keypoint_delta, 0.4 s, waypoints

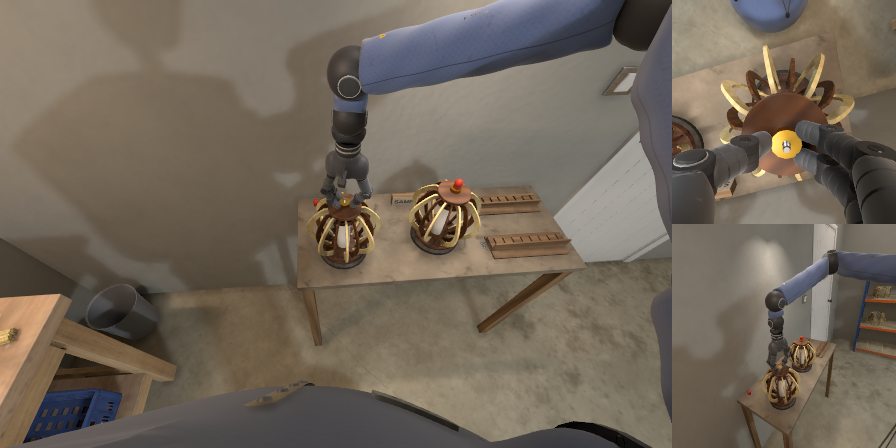R 26 603 539, -1 100 0, -97 -1 26, 22, tips 0 -23 177, 15 21 178, -15 22 177. Base. Head 8 53. Camera 864, 0 80 60, 100 0 0

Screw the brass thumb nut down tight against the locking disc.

R498500499474500487528501513t500508497i500494498m500495499 B500500500
